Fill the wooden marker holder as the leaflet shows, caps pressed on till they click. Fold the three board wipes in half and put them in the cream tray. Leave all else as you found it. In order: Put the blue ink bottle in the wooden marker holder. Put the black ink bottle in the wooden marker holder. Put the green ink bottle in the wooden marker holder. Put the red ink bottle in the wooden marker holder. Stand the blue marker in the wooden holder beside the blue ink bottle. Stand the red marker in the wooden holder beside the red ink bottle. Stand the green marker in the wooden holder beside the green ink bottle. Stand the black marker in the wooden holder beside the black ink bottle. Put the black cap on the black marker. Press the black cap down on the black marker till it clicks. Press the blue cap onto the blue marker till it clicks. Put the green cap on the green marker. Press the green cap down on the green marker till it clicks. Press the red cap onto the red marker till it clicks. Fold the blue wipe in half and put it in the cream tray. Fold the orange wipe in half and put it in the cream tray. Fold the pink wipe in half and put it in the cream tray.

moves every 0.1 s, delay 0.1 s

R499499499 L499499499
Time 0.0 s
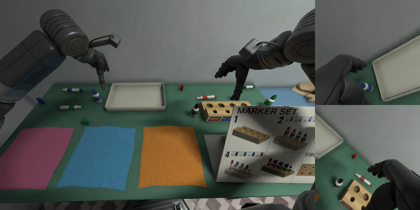C549 R563568332500600500483500599096t515488623i521606624m504606625r487607622l472604602e626564281 L449576353500600500517500401096t515512623i521394624m504394625r487393622l472396602e395560285 E490545

E490501
E465505
E431510
E400515
E384517
E388516
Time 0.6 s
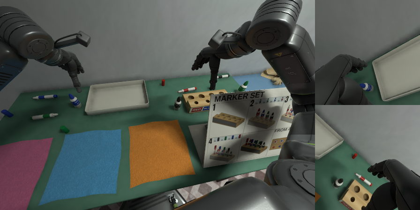C551 R531568346500600500456500590096t515488623i521606624m504606625r487607622l472604602e606563314 L416576334500600500544500410096t515512623i521394624m504394625r487393622l472396602e384559253 E474547

E411513
hold
hold
hold
hold
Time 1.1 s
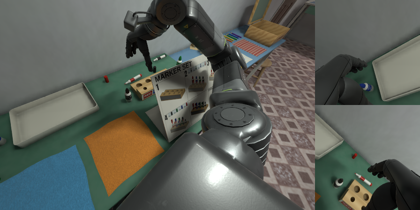C553 R487567350500600500426500568096t515488623i521606624m504606625r487607622l472604602e569563347 L385575297500600500574500432096t515512623i521394624m504394625r487393622l472396602e383558210 E452550

hold
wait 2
R501497498 L500498498
R501493498e502493499 L501493498e502501502
R501486498e503485498 L501486498e505498503
R501479498e504477497 L501479498e507492504
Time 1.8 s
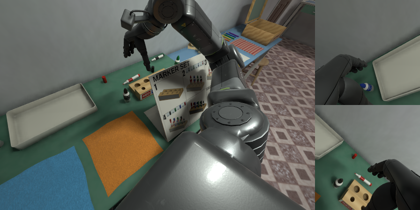C553 R486567350500600500426500567096t515488623i521606624m504606625r487607622l472604602e568562348 L384575297500600500574500433096t515512623i521394624m504394625r487393622l472396602e384560211 E452550

R500474498501500501500e502475497 L501473498501500501500e508486504
R500470498e499473498 L500470498e508483505
R499471498e499473498 L500471499e507482504
R500475499e501475498 L499476499e506482503
R500479499e502478498 L500480499e506484502
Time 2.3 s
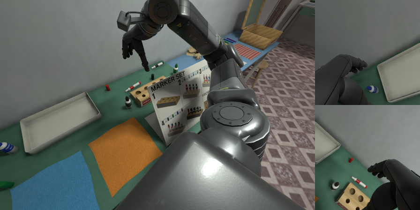C551 R483566353499600500426499567096t515488623i521606624m504606625r487607622l472604602e565561350 L380574300499600500574501433096t515512623i521394624m504394625r487393622l472396602e384564215 E452550

R500478499e501477498 L500478499e505483502
R500479498e501478498 L500480499e505484502
R500478499500500500500e500478499 L500479498e505483502
R500478499e500478499 L500478498e505483502
R500478498e501477499 L500479498500500499500e505483503
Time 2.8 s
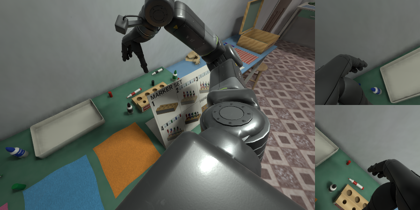C550 R480566356499600500426500567096t515488623i521606624m504606625r487607622l472604602e563562351 L378574302499600500574501433096t515512623i521394624m504394625r487393622l472396602e384566218 E452550

R500479498e502477499 L500480499e505484503
R500479498e501477499 L500479499e504484503
R500480499500500499500e500479499 L500480498e504486503
R500480499e501478499 L500481498e505487503
R499483498500500500500e504477498 L500483498e505488503
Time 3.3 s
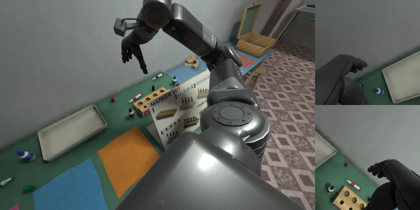C550 R479568357500600500426500567096t515488623i521606624m504606625r487607622l472604602e562562352 L377575303500600500574500433096t515512623i521394624m504394625r487393622l472396602e385570221 E452550

R499488498e505483498 L500489498e505495505
L500495498
R501498498
hold
hold
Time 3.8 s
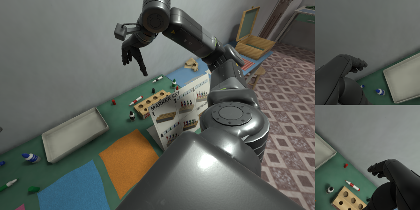C550 R479569357500600500426500567096t515488623i521606624m504606625r487607622l472604602e564561351 L377577303500600500574500433096t515512623i521394624m504394625r487393622l472396602e386573221 E452550

hold
E501500
E514500
E540501
E574502
E607503
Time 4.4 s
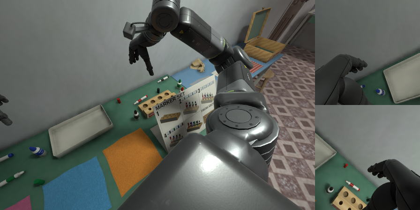C550 R496569359500600500435500576096t515488623i521606624m504606625r487607622l472604602e579561342 L387577319500600500564500424096t515512623i521394624m504394625r487393622l472396602e386573237 E460550

E631504
E644505
E644505
E630504
E604503
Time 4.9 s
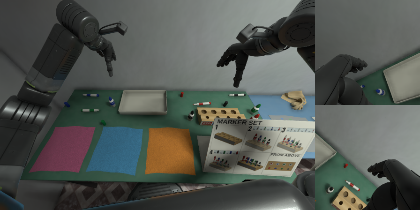C551 R580569332500600500501500600096t515488623i521606624m504606625r487607622l472604602e633561265 L472577372500600500499500400096t515512623i521394624m504394625r487393622l472396602e417573311 E500552

L499499499 E568502
hold
hold
hold
hold
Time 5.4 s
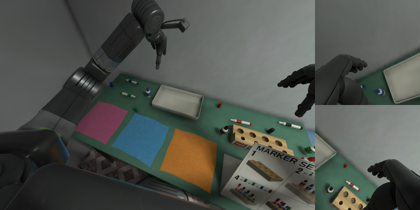C552 R601568310500600500524500597096t515488623i521606624m504606625r487607622l472604602e637561233 L506577375500600500475500403096t515512623i521394624m504394625r487393622l472396602e438573329 E514552

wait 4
Li501500500r500513502l500503502
Li502500500m501500500r500540494l502524507
Lm502500500r502562468l506556494
Li502500500r503553450l507562465
Lr502526453l504540454
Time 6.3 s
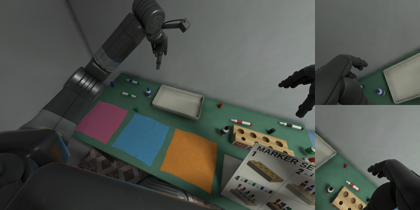C552 R601568310500600500525500597096t515488623i521606624m504606625r487607622l472604602e637561233 L506577375500600500475500403096t515512623i523395624m506394625r489455594l477450598e438573329 E514552

Lr501505473l502511463
Ll501500487
Lt500499500i500503501m500501500r500500496l501499494
L498502500t500494501i500510501m500507500
L496505502500501500500t500489501i500515501m500512500r500500499l500499498
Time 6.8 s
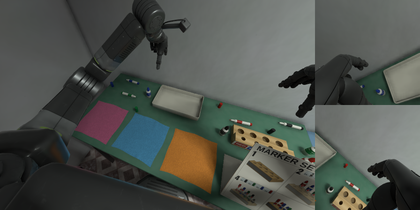C552 R601568310500600500525500597096t515488623i521606624m504606625r487607622l472604602e637561233 L506577375500600500475500403096t515510623i524398625m506396625r490460566l479461560e438573329 E514552

L493513506500502501500t500485501i500512500m500512500
L490521510500503500500t500487500i500510499m500512500
L489529513500505500500t500489500i500504500m500511500
L487533515500506500500i500505500m500505500
L486536516500506500500m500504500
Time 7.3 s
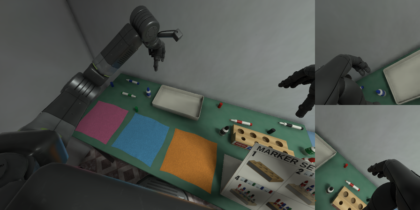C552 R601568310500600500524500597096t515488623i521606624m504606625r487607622l472604602e637561233 L502588381500600500469499405063t515492624i524413625m506414625r490460566l479461560e433578326 E514552

L485538517500506500500t500495500i500504500m500501500l500500499
R499499499 L485537517501506499500t499500500i500501500l500500499
L486536516501505499500t500501500m500501500l501500500
L485537516501505500500t500502500l501500500
L486536516500506500500
